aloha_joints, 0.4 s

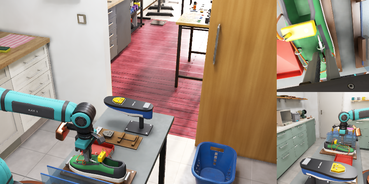R joints -23 -16 114 0 82 -168, 457 170 964, -1 0 -100, 19 -98 0, 12. Camera 1139 -560 1851, -44 75 -50, 86 50 0
[-0.405, -0.272, 1.992, 0.002, 1.434, -2.924, 0.11]

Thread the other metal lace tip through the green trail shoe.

[-0.401, -0.263, 1.970, -0.014, 1.355, -2.924, 0.11]
